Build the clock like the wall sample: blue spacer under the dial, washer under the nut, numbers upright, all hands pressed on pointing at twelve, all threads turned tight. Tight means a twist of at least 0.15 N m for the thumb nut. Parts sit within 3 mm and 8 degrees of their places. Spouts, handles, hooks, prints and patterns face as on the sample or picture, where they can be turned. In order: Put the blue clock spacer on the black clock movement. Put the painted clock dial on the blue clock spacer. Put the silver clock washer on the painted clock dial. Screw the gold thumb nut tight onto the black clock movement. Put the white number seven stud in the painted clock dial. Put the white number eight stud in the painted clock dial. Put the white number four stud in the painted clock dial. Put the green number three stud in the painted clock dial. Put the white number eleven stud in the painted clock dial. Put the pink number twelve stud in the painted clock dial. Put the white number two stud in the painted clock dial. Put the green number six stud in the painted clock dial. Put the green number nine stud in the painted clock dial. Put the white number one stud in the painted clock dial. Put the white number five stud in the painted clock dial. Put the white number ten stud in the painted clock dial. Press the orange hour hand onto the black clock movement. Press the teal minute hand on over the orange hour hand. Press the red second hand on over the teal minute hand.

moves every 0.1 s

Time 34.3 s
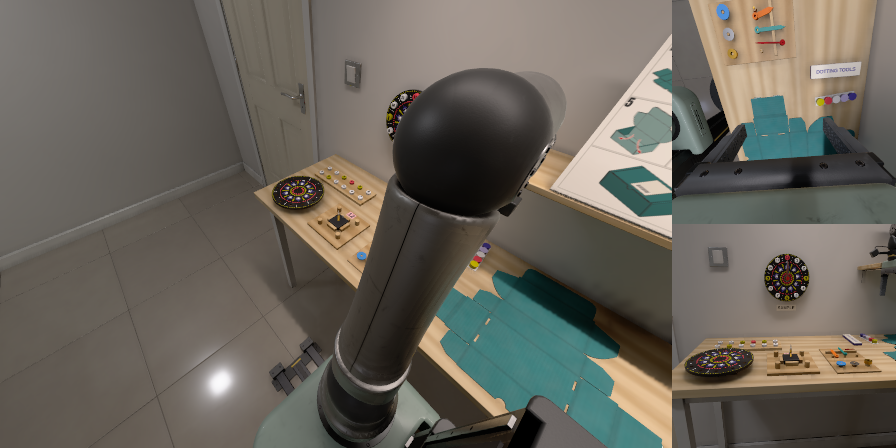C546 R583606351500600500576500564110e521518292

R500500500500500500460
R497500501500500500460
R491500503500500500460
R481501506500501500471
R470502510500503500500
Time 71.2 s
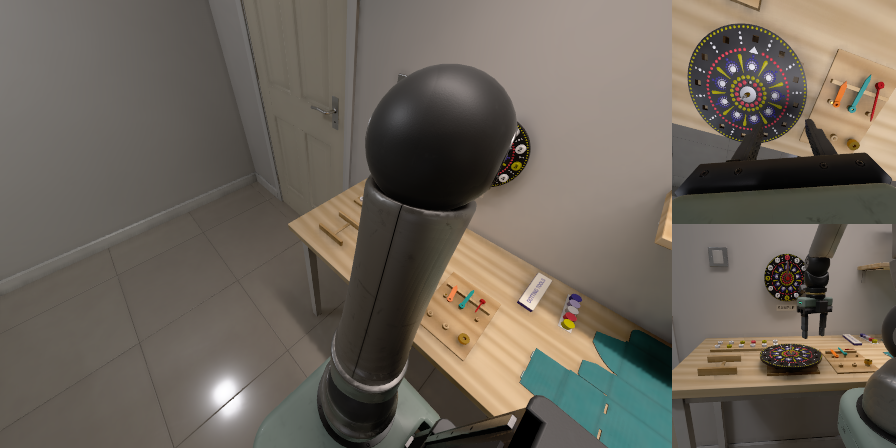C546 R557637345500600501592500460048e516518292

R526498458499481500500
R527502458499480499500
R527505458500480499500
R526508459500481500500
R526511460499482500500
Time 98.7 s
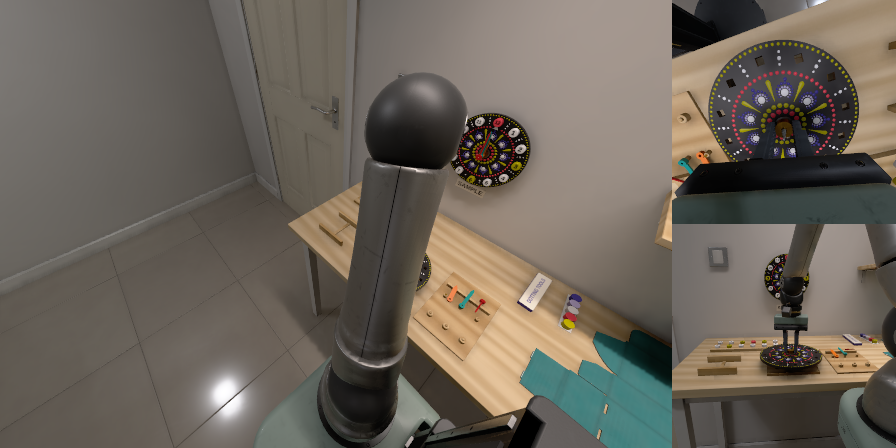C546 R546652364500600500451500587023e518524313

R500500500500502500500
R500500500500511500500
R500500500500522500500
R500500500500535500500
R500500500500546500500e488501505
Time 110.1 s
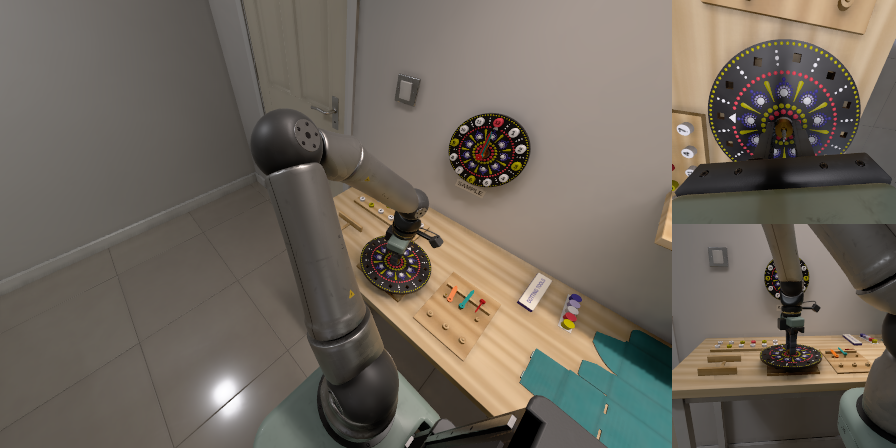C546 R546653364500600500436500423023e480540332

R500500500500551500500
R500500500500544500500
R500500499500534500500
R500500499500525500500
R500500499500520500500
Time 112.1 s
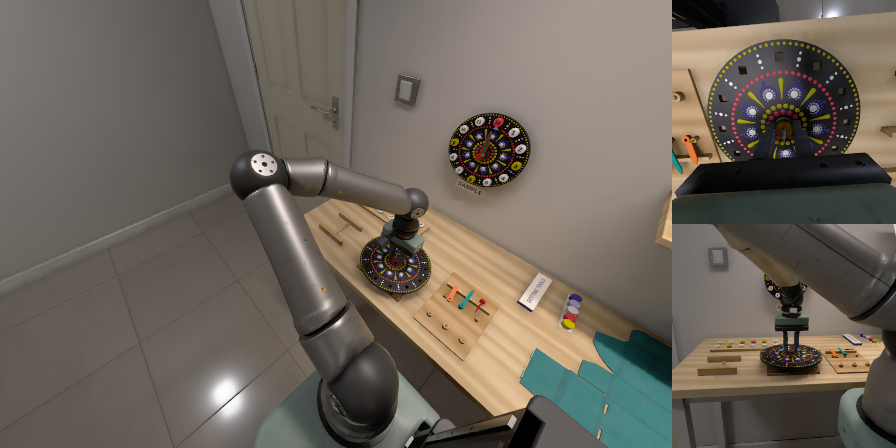C546 R546653364500600500435500576023e464560343

hold
R500500500500501500500
hold
hold
R500500499500505500500
R500500499500511500500
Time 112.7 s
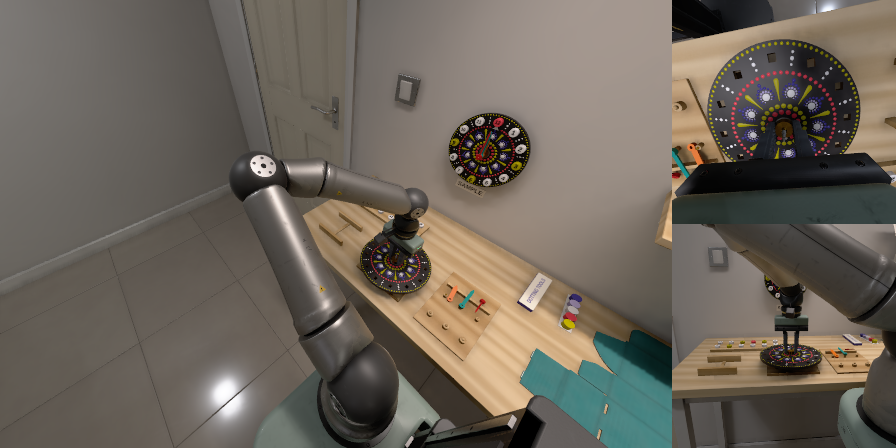C546 R546653364500600500442500581023e464561343

R500500500500513500500
R500500500500512500500
R500500500500508500500
hold
hold
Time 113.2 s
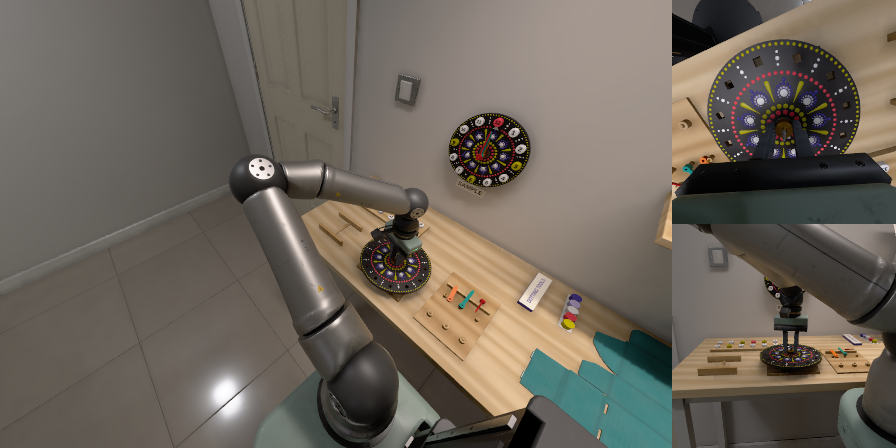C546 R546653364500600500457500590023e463563344

R500500500500500500510
hold
hold
hold
R500500500500498500500
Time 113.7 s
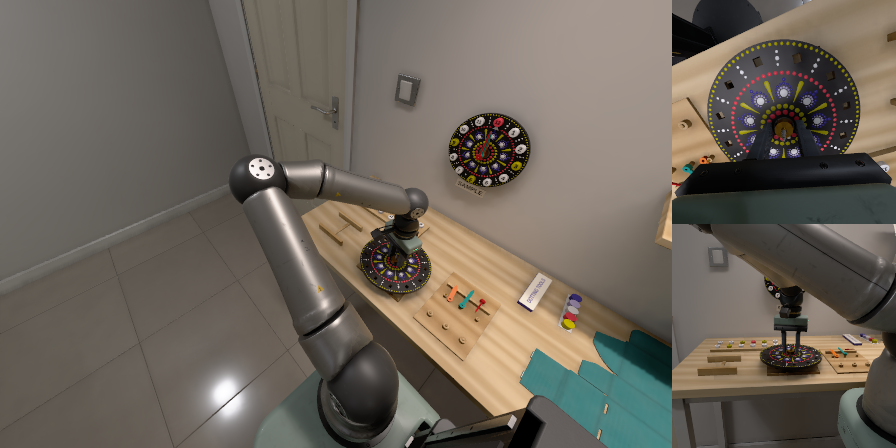C546 R546653364500600500456500590033e463563344

R500500500500489500500e501498499
R500500500500478500500
R500500500500465500500
R500499500500454500500
R500499499500450500500e512480491
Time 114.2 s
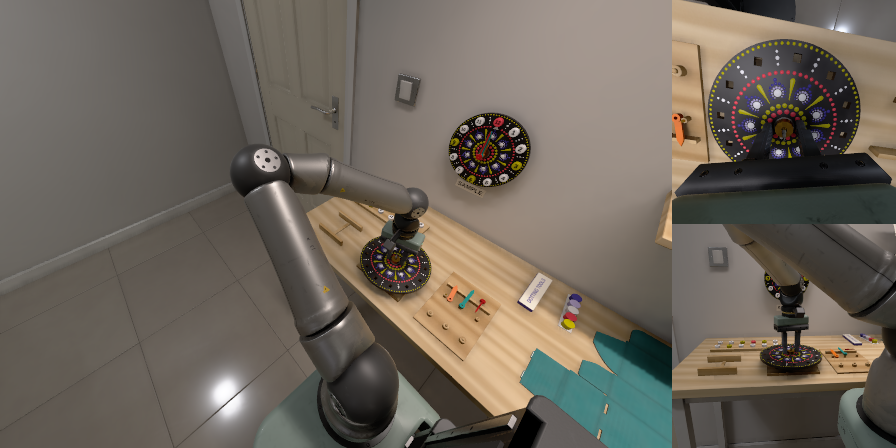C546 R546653364500600500412500548033e466557341

R500500499500449500500
R500500500500448500500
R500500500500448500500
R500500500500449500500e517481490
R500500500500449500500
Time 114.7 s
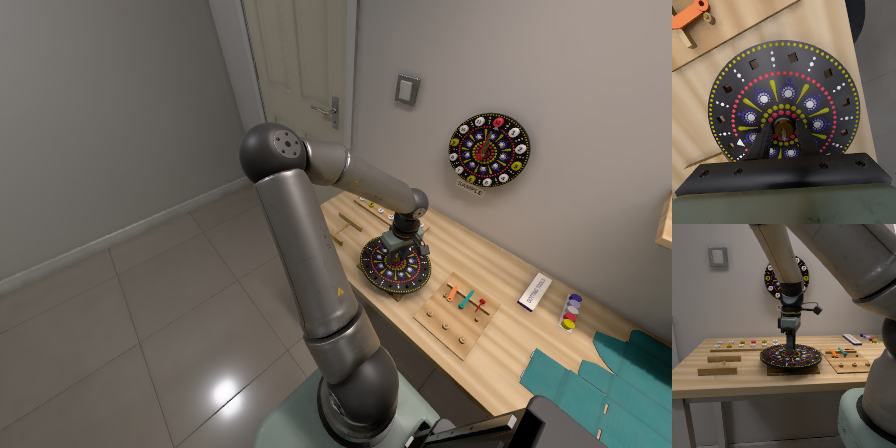C546 R546653364500600500412500453033e475545336

R500500500500449500500
R500500500500449500500
R500500500499449500500
R500500500499449500500
R500499500500449500500e520487490
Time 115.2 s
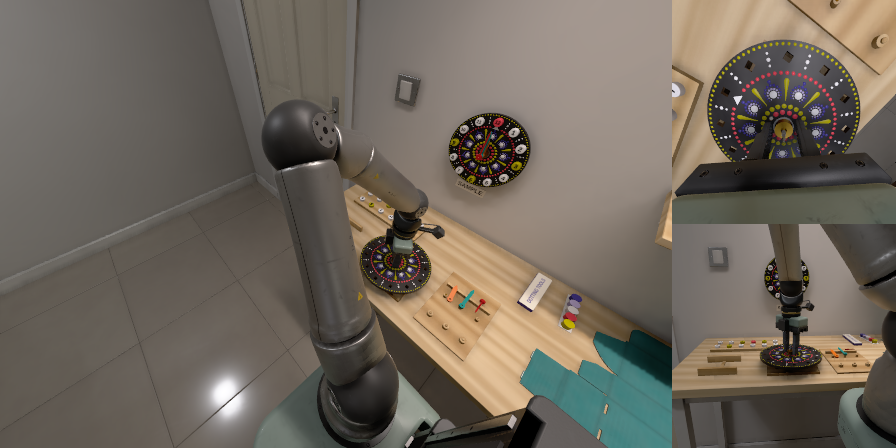C546 R546653364500600500490500400033e487535329

R500499500500451500500
R500500500500460500500
R500500500500472500500
R500500500500486500500
R500500500500496500500
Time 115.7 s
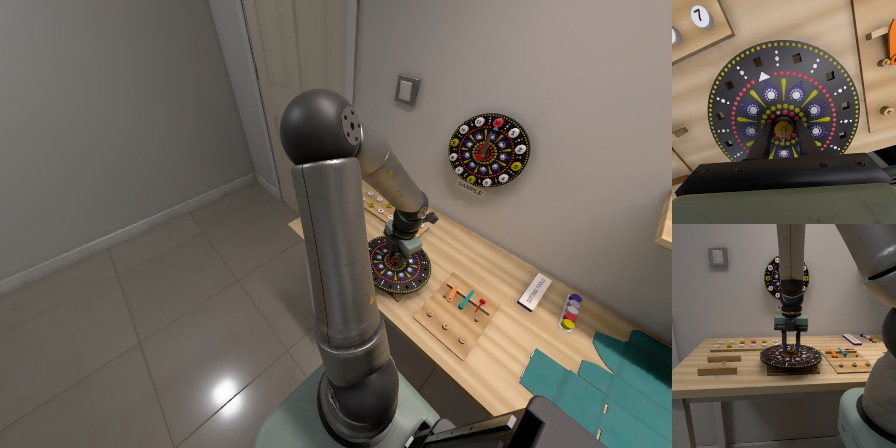C546 R546653364500600500544500410033e494531325

hold
hold
R500500500500500500494
hold
R500500500500500500494
hold
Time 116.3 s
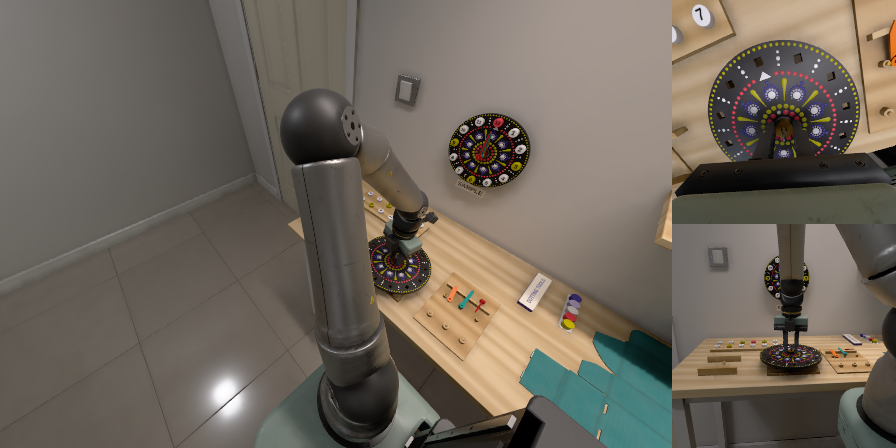C546 R546653364500600500544500410024e494531325

R500500500500501500494
hold
R500500500500503500494
R500500500500508500500
R500500500500512500500
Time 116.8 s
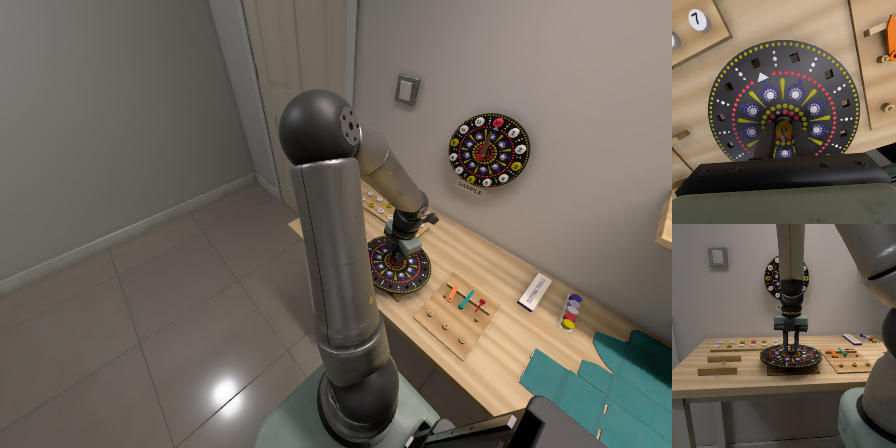C546 R546653364500600500538500408023e493531325

R500500500500513500500
R500500500500510500500
hold
hold
hold
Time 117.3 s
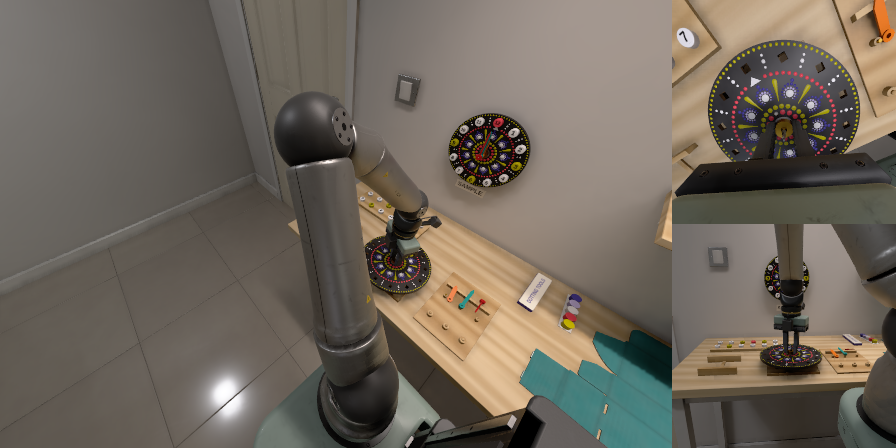C546 R546653364500600500525500403023e492532326

R500500500500506500500
R500500500500511500500
R500500500500513500500
R500500500500512500500
R500500500500507500500
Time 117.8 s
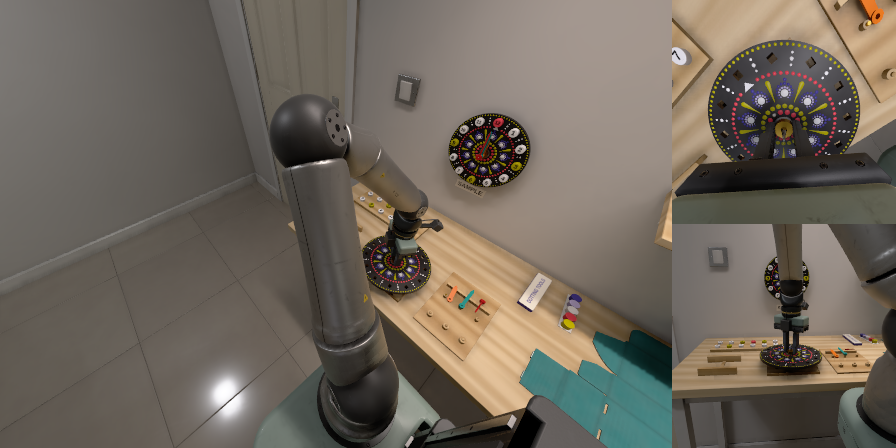C546 R546653364501600500508500400023e490533327

hold
R500500500500501500500
hold
hold
R500500500500508500500
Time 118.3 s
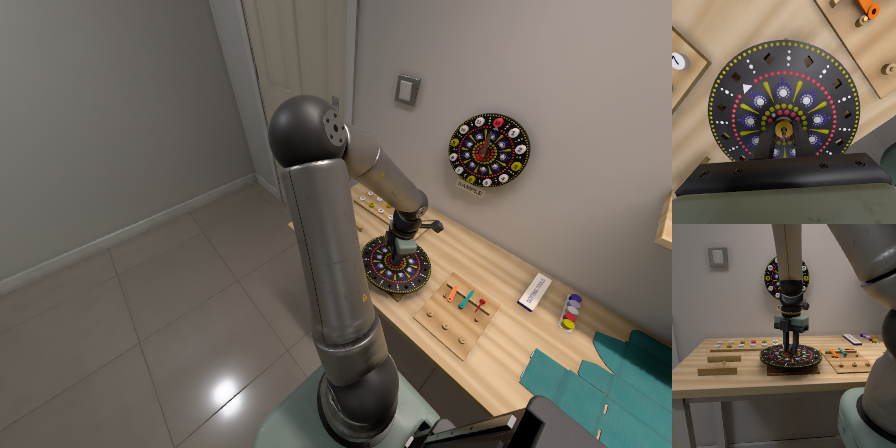C546 R546653364500600500505500400023e489533327

R500500500500517500500e491506505
R500500499500520500500
R500500499500518500500
R500500500500511500500
hold
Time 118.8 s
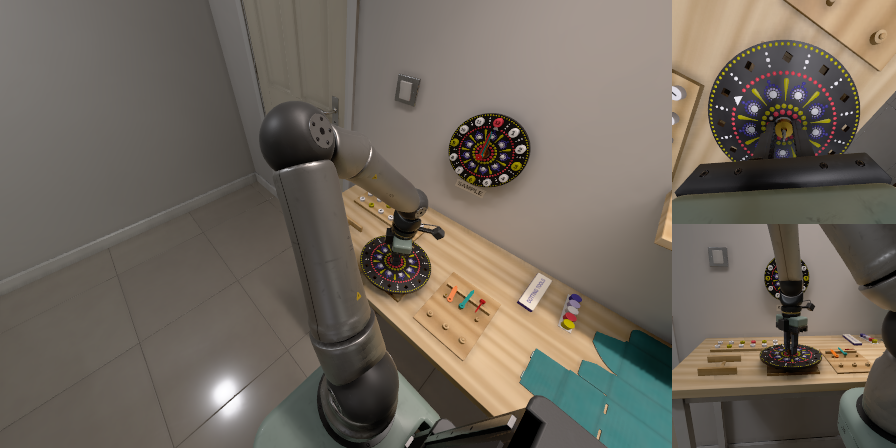C546 R546653364500600500476500403023e486536329

hold
R500500499500509500500
R500500499500517500500
R500500499500520500500
R500500500500519500500
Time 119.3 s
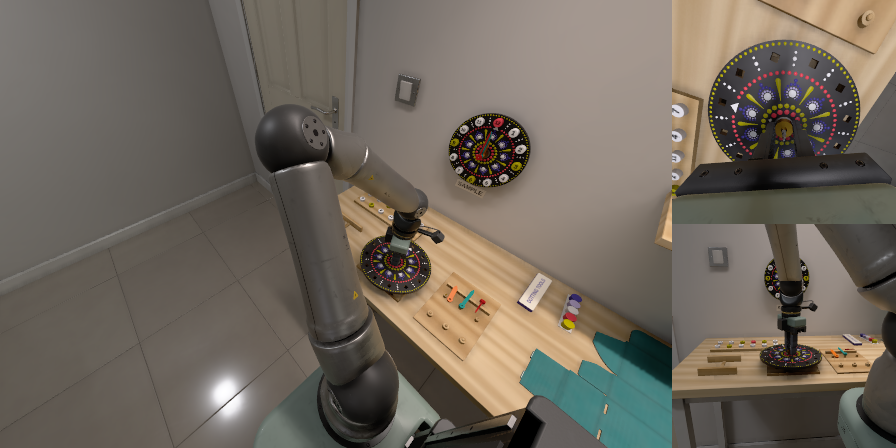C546 R546653364500600500458500409023e483537330

R500500499500512500500
R500500499500505500500
hold
hold
hold
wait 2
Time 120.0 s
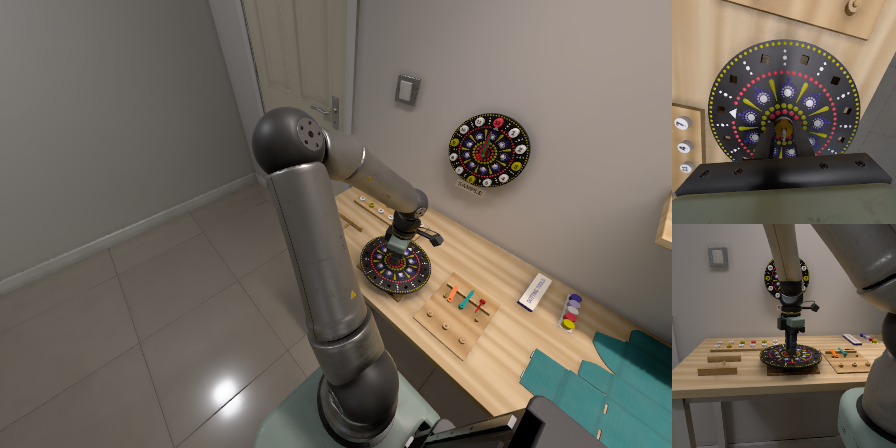C546 R546653364500600500449500414024e482538331

R501500499500494500490
R501500499500487500500e504498499
R500500500500483500500
R500500500499482500500
R500500500499481500500
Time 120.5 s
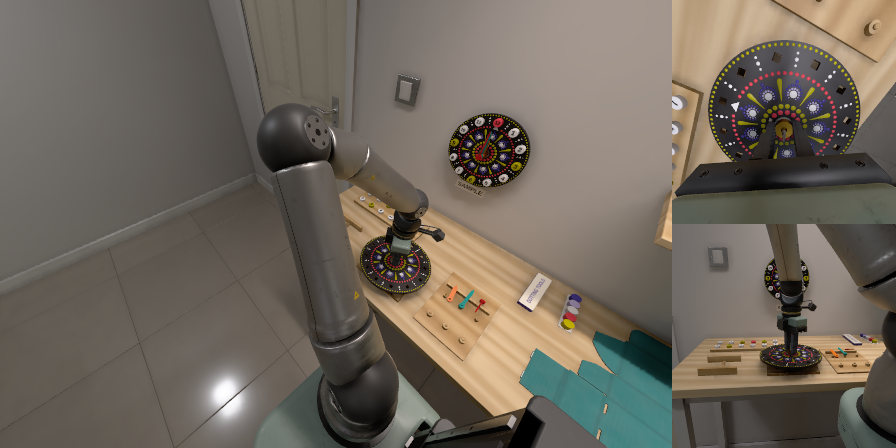C546 R546653364500600500472500404023e484537330

R500500500500482500500
R500500499500482500500
R500500499500482500500
R500500500500483500500
R500500500499483500500
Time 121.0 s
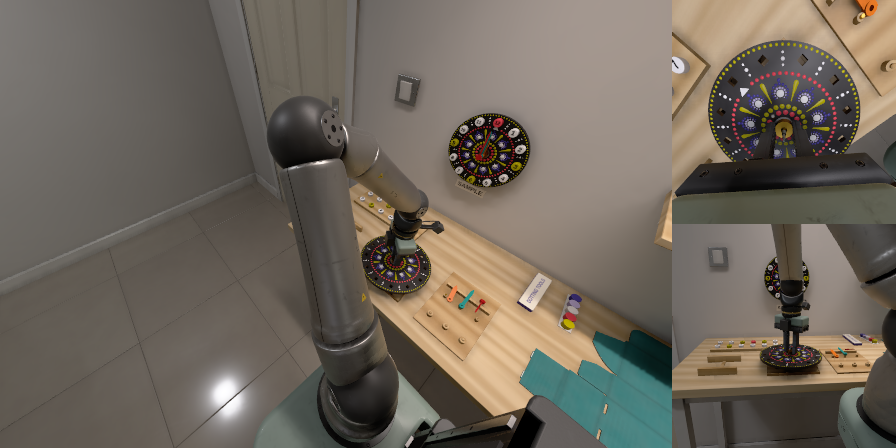C546 R546653364500600500505500400023e489534328

R500500499499483500500
R500500499500483500500
R500500499500483500500
R500500500499483500500
R500500500499483500500
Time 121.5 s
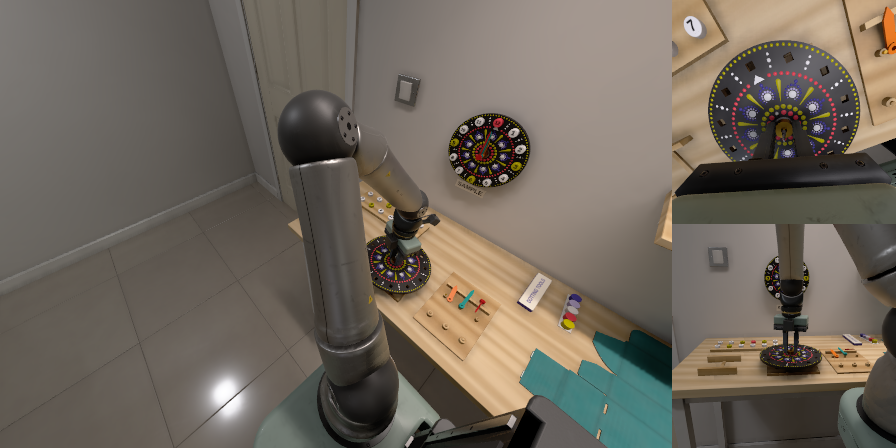C546 R546653364500600500538500407023e493531325

R500500499500485500512
R500500499500491500500
hold
hold
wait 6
R500501500
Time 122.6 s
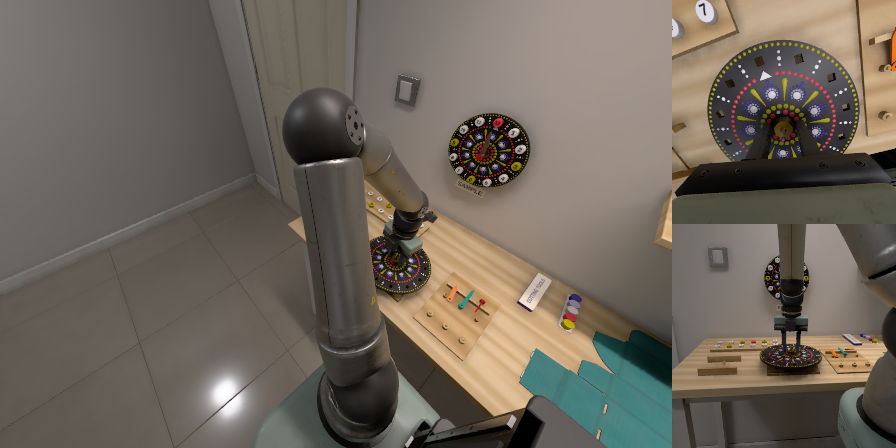C546 R546653364500600500548500412035e495531324

R500501500500500500525
hold
hold
hold
hold
R500502500
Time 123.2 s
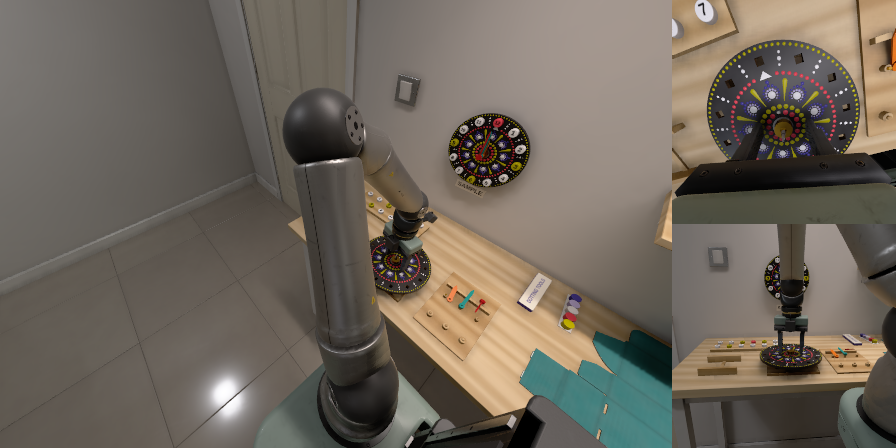C546 R546653364500600500548500412060e495531325

R500504500
R500504500
R499502500500499500500
R499502500500497500500
R499502500500496500500
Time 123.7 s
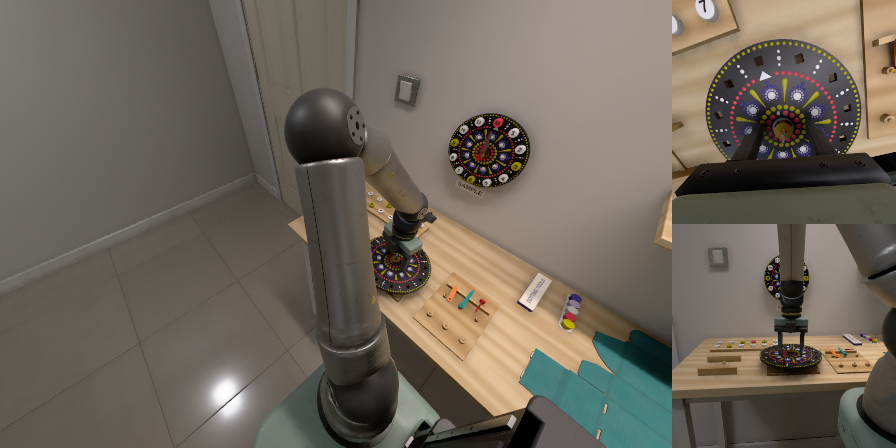C546 R546654364500600500550500413060e495531325

R500502500500495500500
R500502500500494500500
R499502500500494500500
R499502501500495500500
R499502501500496500500
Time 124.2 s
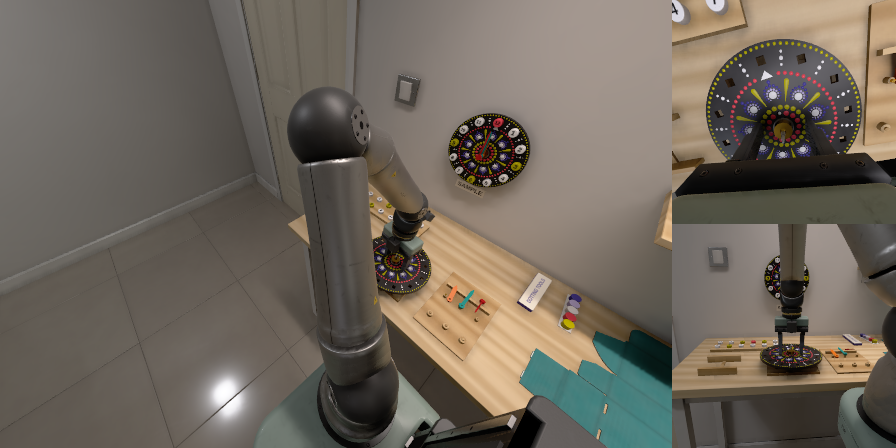C546 R546654364500600500558500418060e496530325

R499501500
R499495500
R500489500e495497493
R500490500e496498495
Re499499498
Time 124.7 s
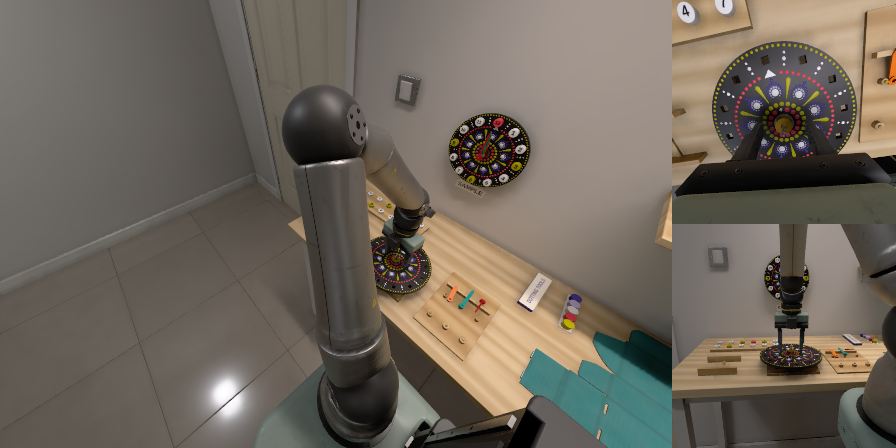C546 R546651364500600500559500419060e495529322

hold
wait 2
R500505500
R501509499
R501507499
R500503500
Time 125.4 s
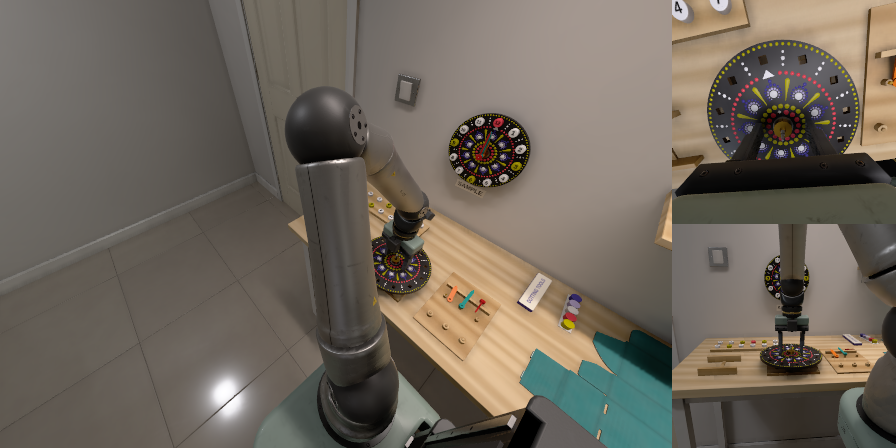C546 R546653363500600500559500419060e496530324

R500503500
R500504500
R500503500
hold
hold
R500502500500499500500
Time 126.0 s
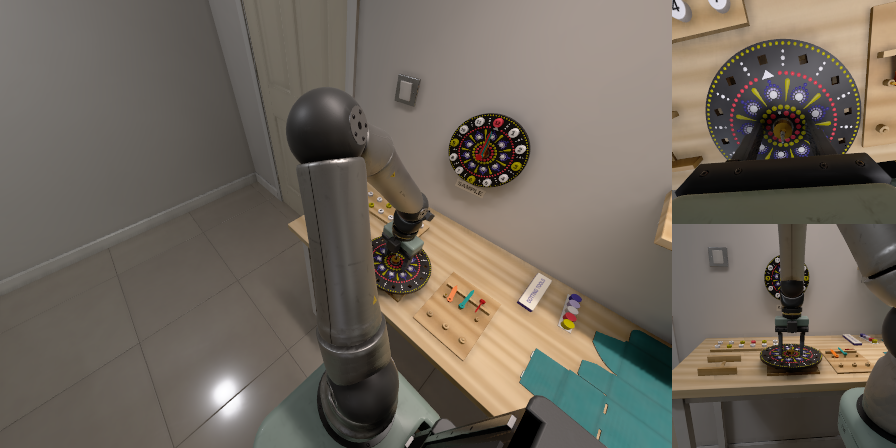C546 R546654364500600500559500419060e496531325

R500502500500498500500
R500502500500498500500
R500502500500498500500
R500502500500497500500
hold
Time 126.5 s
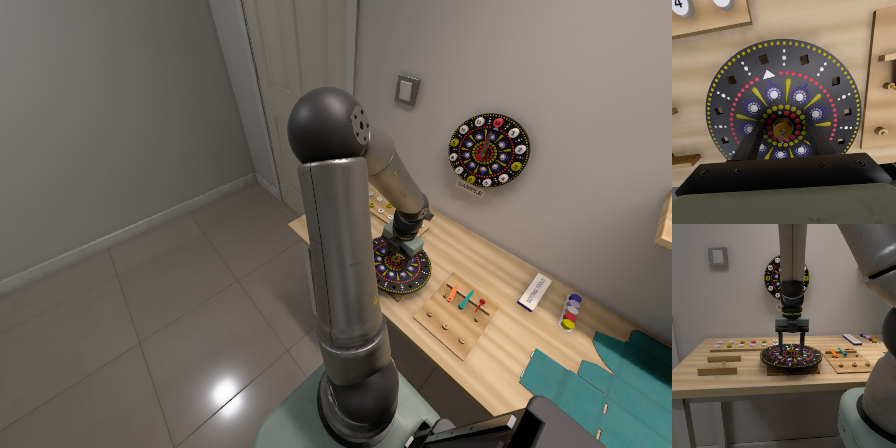C546 R546654363500600500562500421060e496530325

R500501500
R500495500
R500489500
R499491500500500500500
hold
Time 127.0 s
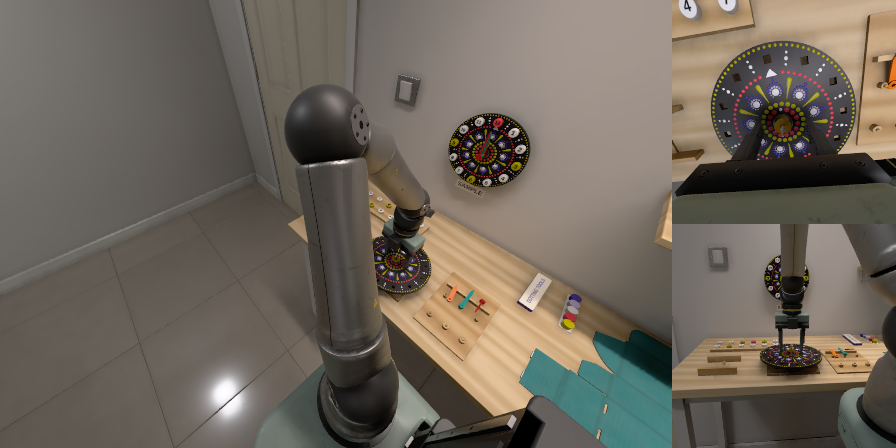C546 R546651363500600500562500421060e496529322

R500499501
hold
R500500500
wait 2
R500505500
R500509500
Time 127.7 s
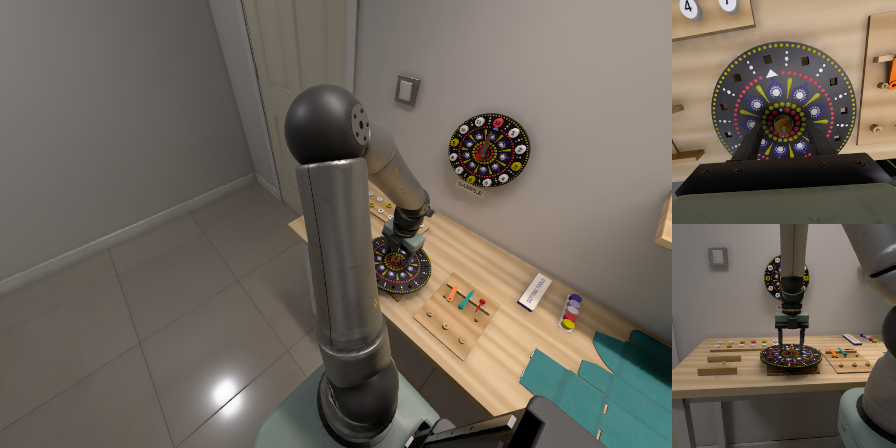C546 R546652364500600500562500421060e496529323

R500507500
hold
R500503500
R500504500
R500503500
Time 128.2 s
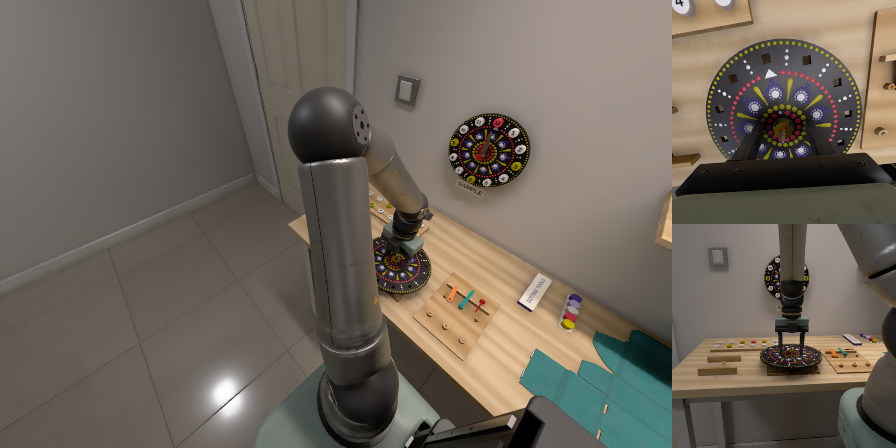C546 R546654364500600500562500421060e496530324

hold
R500502500500499500500
R500502500500498500500
R500502500500498500500
R500502500500498500500
